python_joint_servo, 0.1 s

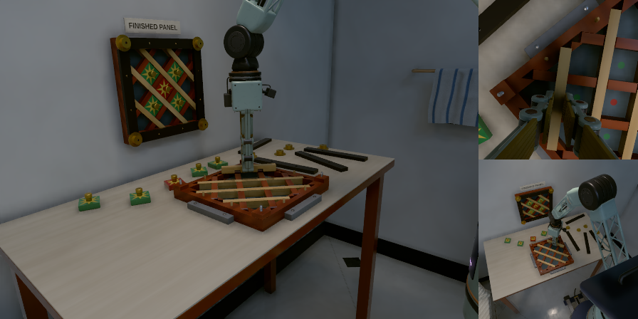R joints -12 35 113 0 31 -33, 709 149 57, 0 0 -100, -70 71 0, 15. Torso joints 23. Base. Camera 92 876 359, 64 -71 -29, -75 -66 -3
arm.servo_j([-0.216, 0.618, 1.979, 0.002, 0.546, -0.568])
arm.gripper.move(0.015)
torso.move(0.023)
base.move(0.000, 0.000, 0.000)

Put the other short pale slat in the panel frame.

arm.servo_j([-0.215, 0.631, 1.985, 0.004, 0.525, -0.569])
arm.gripper.move(0.000)
